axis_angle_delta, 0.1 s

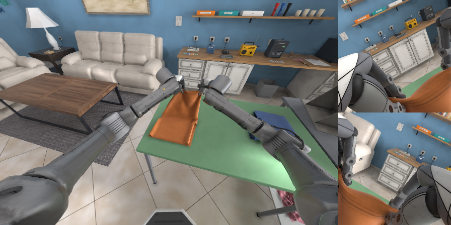R 777 -219 215, 33 17 -93, 94 -17 30, 0, tips 17 41 135, 23 56 136, 6 56 136, -11 52 131. L 813 -108 218, 19 -32 -93, -88 35 -30, 3, tips 16 -35 135, 26 -55 136, 7 -55 137, -11 -52 131. Base. Camera 140 -3 636, 73 -1 -69, -2 -100 0

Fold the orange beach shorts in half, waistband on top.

right position: 0.5 -0.2 0.0; rotation: -0.05 -0.89 -0.45 0.2; thumb: 0.2 1.9 -0.7; index: -0.2 -1.5 -0.6; middle: 0.0 -0.7 -0.4; ring: 0.0 0.1 0.0
left position: 0.6 -0.1 0.1; rotation: -0.04 -0.94 0.34 0.3; gripper: 0.0; thumb: 0.6 -4.2 -2.0; index: -0.7 2.4 -1.2; middle: -0.1 1.4 -0.8; ring: 0.0 0.0 0.0
base: 0.0 0.0 0.0
